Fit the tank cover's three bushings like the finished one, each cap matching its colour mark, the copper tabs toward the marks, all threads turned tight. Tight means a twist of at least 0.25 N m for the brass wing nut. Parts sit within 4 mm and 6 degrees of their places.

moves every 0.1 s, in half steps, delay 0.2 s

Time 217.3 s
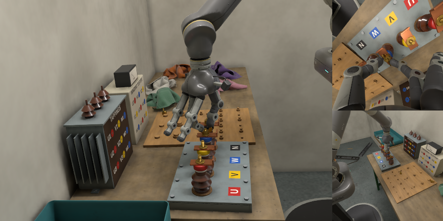C520 R518603490500600500422500438014t500477674i530620662m500515675r470619662e594476520

R501502501500520500500t500496503i500503497m500510504r500505496e505502487
R501500501500530500500i500505496r500503497
R500500500500542500500m500508502
R500500500500552500500t500498501m500504501
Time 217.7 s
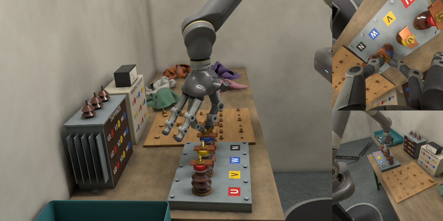C520 R519603490500600500415500447013t500479675i530621660m500516676r470623658e594477517

R500500500500560500500t500498500i500501499
R501500499500564500500
R501500499500564500500
R500500500499564501500
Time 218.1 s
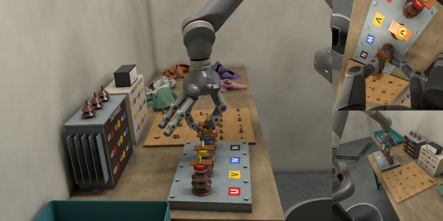C520 R518603491500600500401500487021t500476676i530624657m500521678r470625657e596477514

R499500499499564501500
R499500499500564500500
R499504499500564500500t500501500
R500504500500564500500m500499500
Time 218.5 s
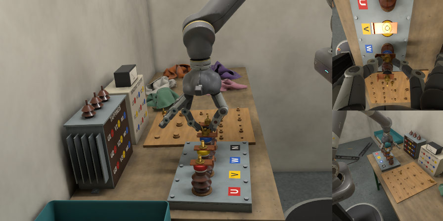C520 R519603491500600500407500536023t500475676i530624657m500522678r470625657e598478510

R500504500500560500500t500502500
R499504499500556500500
R500504500500552500500t500502500
R500504500500546500500m500498500
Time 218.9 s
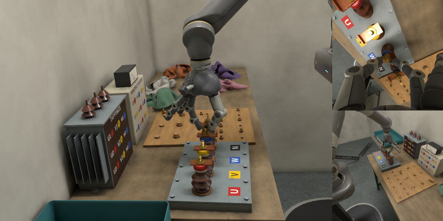C520 R519603491500600500434500575024t500475676i530624657m500522678r470625657e599479505

R499504499503540500500t500503500e508510476
R499504501503536500500m500497499
R499504501500530500500t500503499m500496499
R499504501500526500500
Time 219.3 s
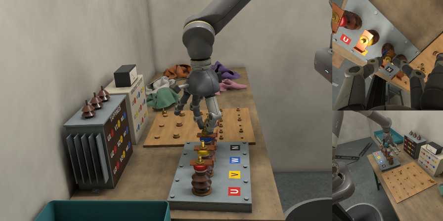C520 R519603490500600500462500593024t500476676i530624657m500523679r470625657e601480501

R499504501500518500500m500495499
R499504501500512500500m500494499
R499504501500508500500t500503499
Rt500504499m500493498
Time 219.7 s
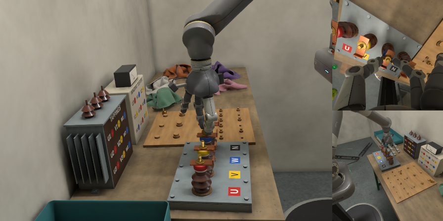C520 R519603490500600500477500597025t500476676i530624657m500524679r470625657e602481500

hold
Rm500492498
hold
Rt500505499m500491498
R499504501500502500500t500500499m500496498
R497502503500492500500t500499499
R497502503501482499500m500497498
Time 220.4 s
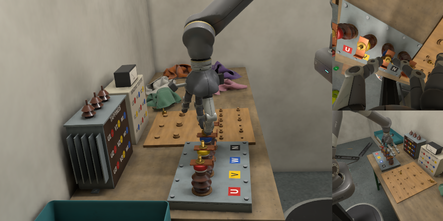C520 R519603490499600500478500598025t500475676i530624657m500524679r470625657e602481500

R499498501500482500500t500499499m500498498
R499494501500486500500t500499500m500499499
R499484501500492500500m500500499
R500476503t500499500m500502500
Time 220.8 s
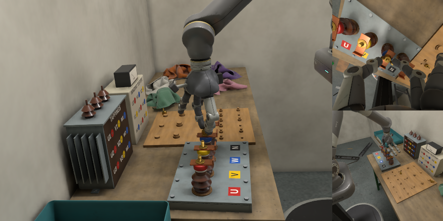C520 R519603491500600500466500594025t500474675i530624657m500522677r470625657e601480502

R502464511500496500500m500504501
R502456523500490500500t500503501m500499502
R503464541500484500500
R505482561501476499500t500504501
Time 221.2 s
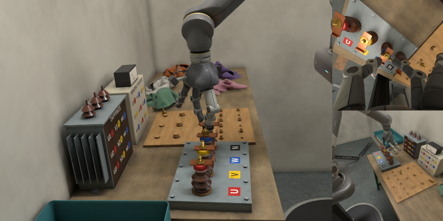C520 R519595493499600500461500592027t500473675i530624657m500524677r470625657e604476505

R507498578501468499500t500502500m500499500
R508508591500464500500t500508497i500498502m500489496r500497502
R509518598499462499500t500503500i500501500m500497500r500500501
R507526597499462499500t500507498i500497502m500490497r500498502
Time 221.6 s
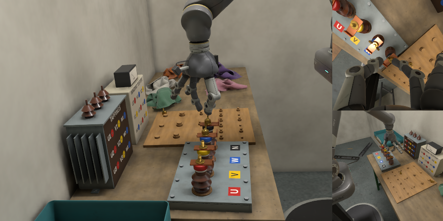C520 R520594509499600500441500581019t500477676i530624657m500520678r470624657e603471514

R508536594500464500500t500499501i500501499m500503502r500502499
R509542590501464501500i500502498m500503501e477504534
R509546590500464500500i500503497
R506548587501466499500i500504496
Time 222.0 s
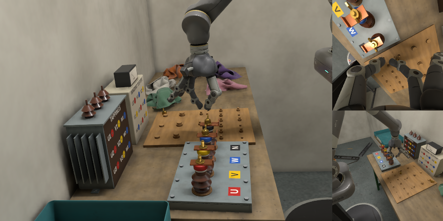C520 R522601531500600500420500560012t500481675i530621660m500516677r470625657e599470524

R507550584500468500500i500504496
R507550575500470500500
R505546561501476501500
R504542543501482501500
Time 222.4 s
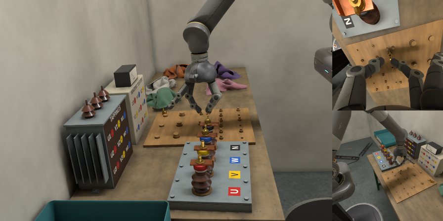C520 R523613549501600500408501538016t500479676i530621660m500518678r470625657e591474534

R502532523
R501522510500498500500
R501512501
R500504500
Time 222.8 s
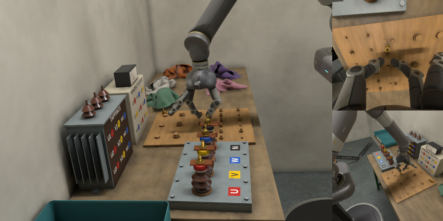C520 R523620555500600500405500530016t500479676i530622660m500518678r470625657e587477539

hold
R500500500
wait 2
R500510500
R500520500
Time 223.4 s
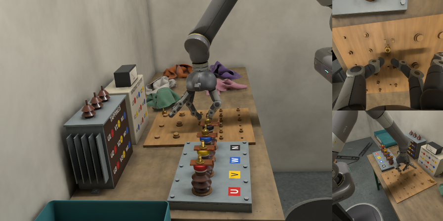C520 R523621555500600500405500530016t500479676i530622660m500518678r470625657e587478539

R500532500
R501536501
R500534500
R500528500
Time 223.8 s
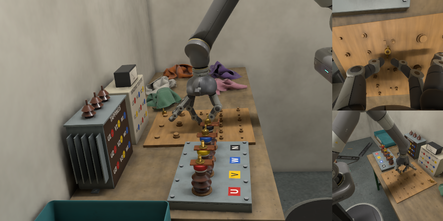C520 R523627555500600500405500530016t500479676i530622660m500518678r470625657e583481539

R500518500
R500510500t500504500i500503497m500496500
R500506500t500505500
Rm500495500
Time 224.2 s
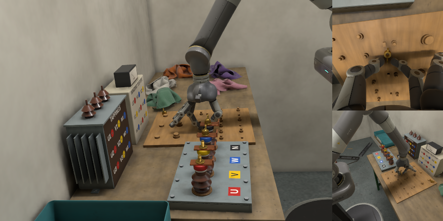C520 R523632555500600500405500530015t500480676i530622660m500518678r470625657e581484539

Rt500505500m500495500
Rt500505500m500495500
Rt500505500m500495500
Rt500505500m500495500
